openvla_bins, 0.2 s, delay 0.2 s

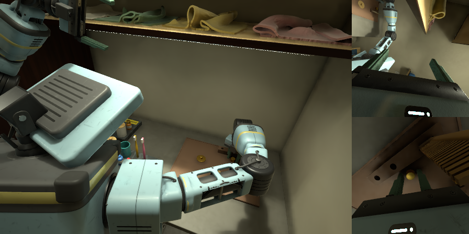R 296 214 953, -3 82 57, 75 40 -53, 36. L -192 -250 504, 91 40 2, 34 -75 -57, 110. Base. Camera 734, 3 -82 -57

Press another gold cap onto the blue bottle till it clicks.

128 128 128 128 128 128 18 128 128 128 128 128 128 255 128 128 128
